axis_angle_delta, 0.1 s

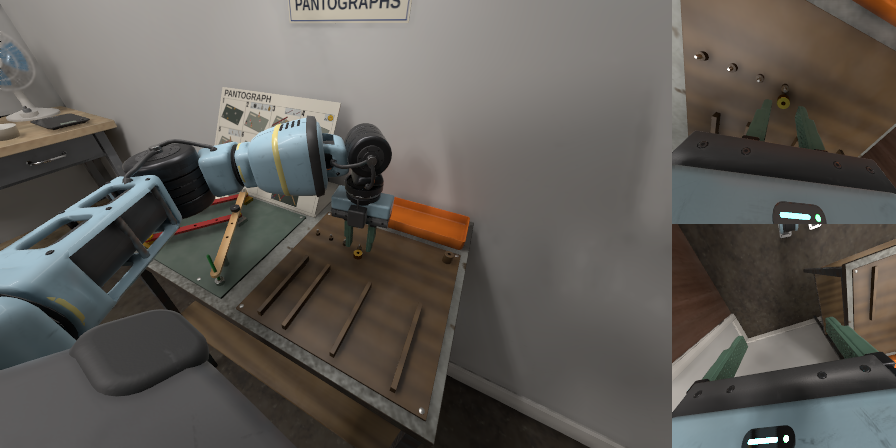R 384 -198 228, 0 0 -100, 0 100 0, 110. L 561 227 43, 0 0 -100, 25 -97 0, 34. Base. Head 34 39. Camera 210 48 412, 64 44 -63, 56 -83 0

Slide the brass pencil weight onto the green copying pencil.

right position: 0.0 0.0 0.0
left position: -0.1 0.1 -0.6
base: 0.0 0.0 0.0
